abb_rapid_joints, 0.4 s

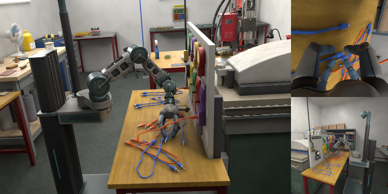R joints 52 -73 52 98 53 39 132, 524 -225 830, -8 -69 -72, -76 -42 49, 41, tips 0 -30 157, 30 0 157, 0 30 157, -30 0 157. Torso joints 583. Base. Camera 521 -1462 1522, -8 93 -36, 100 5 -7
MoveAbsJ [51.8,-73.1,52.5,98.3,52.5,39.3,131.8], vmax, fine, tool0;
g_MoveTo 41.1;
Set_thumb [0.0,-29.7,157.3];
Set_index [30.1,0.0,157.4];
Set_middle [0.0,30.4,157.4];
Set_ring [-29.7,0.0,157.2];
Set_torso [582.9];
Set_base [0.0,0.0,0.0];

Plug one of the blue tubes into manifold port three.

MoveAbsJ [53.2,-71.5,51.7,97.7,50.6,38.6,130.0], vmax, fine, tool0;
g_MoveTo 44.4;
Set_thumb [0.0,-31.8,158.1];
Set_index [31.0,0.0,157.1];
Set_middle [0.0,30.8,157.5];
Set_ring [-31.6,0.0,158.0];
